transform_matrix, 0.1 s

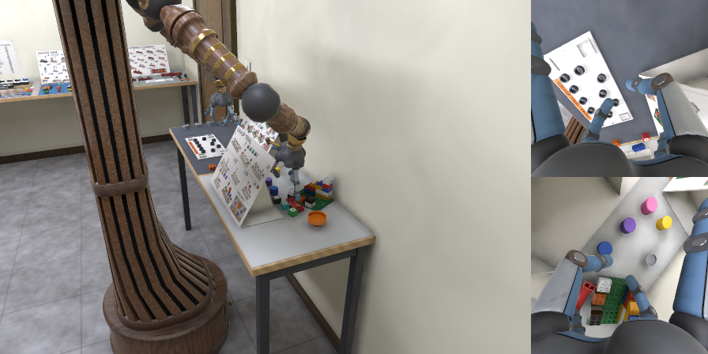R 547 -166 106, 1 45 -89, 100 -1 0, 40, tips 0 -30 179, 144 0 159, 0 30 179, -146 0 158. L 484 552 119, 0 0 -100, 92 38 0, 40, tips 0 30 179, 146 0 157, 0 -30 178, -146 0 157. Base. Camera -114 -1546 864, 34 82 -45, 92 -38 0
right matrix: 0.012 1.000 0.006 0.547 0.891 -0.013 0.453 -0.166 0.453 0.000 -0.891 0.106; gripper: 0.040; thumb: 0.000 -0.030 0.179; index: 0.144 0.000 0.159; middle: 0.000 0.030 0.179; ring: -0.146 0.000 0.158
left matrix: -0.382 0.924 -0.002 0.484 0.924 0.382 0.001 0.552 0.002 -0.002 -1.000 0.119; gripper: 0.040; thumb: 0.000 0.030 0.179; index: 0.146 0.000 0.157; middle: 0.000 -0.030 0.178; ring: -0.146 0.000 0.157
base: 0.000 0.000 0.000

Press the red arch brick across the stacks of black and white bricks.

right matrix: 0.012 1.000 0.006 0.547 0.891 -0.013 0.453 -0.164 0.453 0.000 -0.892 0.100; index: 0.147 0.000 0.157; middle: 0.000 0.030 0.178; ring: -0.145 0.000 0.158
left gripper: 0.041; thumb: 0.000 0.030 0.178; index: 0.145 0.000 0.158; ring: -0.146 0.000 0.158
